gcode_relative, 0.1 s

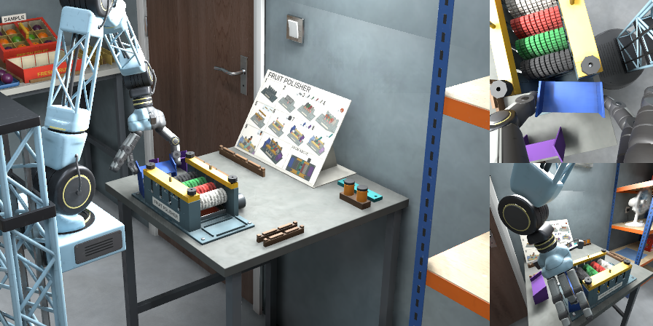R 450 163 104, -5 -35 -94, -94 33 -7, 109, tips 0 -69 176, 30 125 157, 0 63 178, -30 124 157. Base. Camera -761 -1801 1104, 57 72 -40, 78 -62 0

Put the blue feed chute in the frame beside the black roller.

G91 G1 X0.0 Y0.0 Z0.0 A0.0 B0.0 C0.0 S92.0
M100 (thumb) 0.0 2.9 0.0
M100 (index) 0.0 -2.8 2.3
M100 (middle) 0.0 -4.4 -0.5
M100 (ring) 0.0 -1.4 1.3
